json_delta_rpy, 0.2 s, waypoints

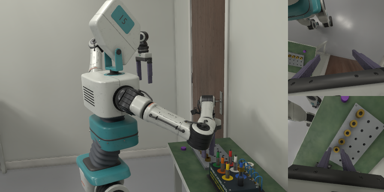R 406 -284 50, 0 -1 -100, 100 4 0, 37. L 360 255 343, 0 0 -100, 0 100 0, 128. Base. Camera -417 -1294 652, 43 87 -23, 89 -45 -5

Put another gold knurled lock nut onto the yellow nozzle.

{"right": {"position": {"x": 1.3, "y": 0.5, "z": -11.0}}, "left": {"position": {"x": 0.1, "y": 0.0, "z": -0.1}}, "base": {"forward": -0.1, "left": 0.0, "turn_left": 0.0}}
